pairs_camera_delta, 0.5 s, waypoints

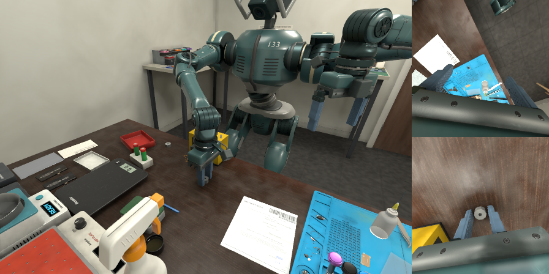R -3 133 637, -1 88 48, -57 39 -72, 31. L 315 -35 493, -1 88 48, 97 -12 23, 110. Base. Camera 436, 0 -88 -48

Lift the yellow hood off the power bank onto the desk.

R: position x=+1 y=-39 z=-17 rotation rx=-0.1 ry=-0.1 rz=-0.1 | L: position x=+0 y=+0 z=+0 | base forward=+0 left=+0 turn_left=+0.0
